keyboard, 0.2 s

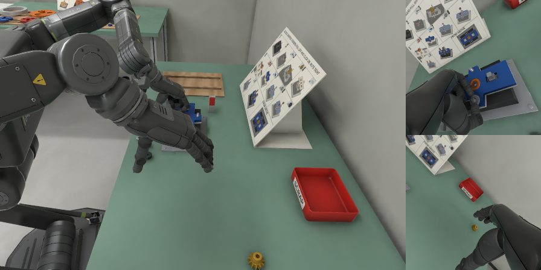R -43 332 341, 0 100 0, 97 0 24, 96, tips 15 -12 123, 21 106 124, 4 106 125, -13 107 122, -28 104 102. L -76 488 718, 0 100 0, -97 0 -26, 7, tips 18 -30 106, 18 -62 108, 6 -43 71, -10 -40 63, -21 -39 56. Base. Camera 557, 3 62 79, 100 -4 0

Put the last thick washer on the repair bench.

L> r13 w1 x7 thumb 0 -1 -1 index 0 0 -1 middle 0 0 -1 ring 0 0 -1 little 0 0 -1
